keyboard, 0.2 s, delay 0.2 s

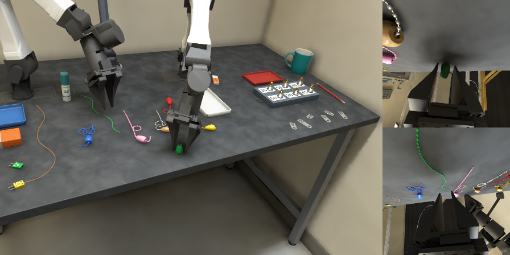R -189 533 843, 43 75 -50, 76 -1 64, 22. L 40 568 711, -18 76 -62, 96 0 -28, 34. Camera 582, 7 57 82, 99 -12 0

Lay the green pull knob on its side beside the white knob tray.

L> x18
